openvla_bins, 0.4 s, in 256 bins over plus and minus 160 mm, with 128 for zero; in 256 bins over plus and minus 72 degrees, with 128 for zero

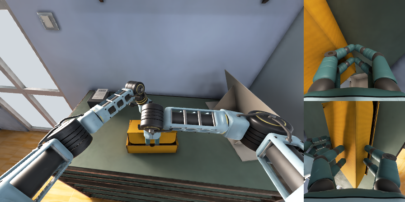R 2 145 552, 0 44 90, 1 90 -44, 45, tips 19 -30 131, 19 31 131, -19 31 131, -19 -30 131. L 2 90 697, 35 67 65, 24 -74 63, 0, tips 18 7 130, 19 -6 130, -19 -7 130, -19 6 130. Base. Head 0 42. Camera 1422, 0 -74 -67

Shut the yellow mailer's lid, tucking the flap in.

128 127 129 128 128 128 93 128 128 128 128 128 128 128 127 127 128 128 128 128 128 128 128 128 128 1 128 129 128 128 128 128 128 128 128 128 128 128 128 128 128 128 128
